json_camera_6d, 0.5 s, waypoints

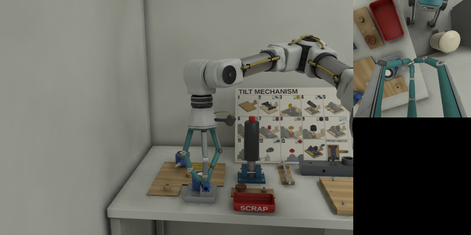R 74 172 1019, 3 99 16, -84 11 -53, 10, tips 0 -10 199, 10 5 199, -10 6 199. Base. Camera 1277, -3 -97 -23
{"arm": {"position": [0.074, 0.172, 1.019], "rotation": [0.541, 0.117, -0.833, -0.840, 0.110, -0.531], "gripper": 0.010, "thumb": [0.000, -0.010, 0.199], "index": [0.010, 0.005, 0.199], "middle": [-0.010, 0.006, 0.199]}, "base": [0.000, 0.000, 0.000]}

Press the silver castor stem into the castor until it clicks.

{"arm": {"position": [0.079, 0.213, 1.024], "rotation": [0.398, 0.116, -0.910, -0.917, 0.077, -0.392], "gripper": 0.000, "thumb": [0.000, -0.005, 0.198], "index": [0.006, 0.003, 0.198], "middle": [-0.002, 0.000, 0.196]}, "base": [0.000, 0.000, 0.000]}
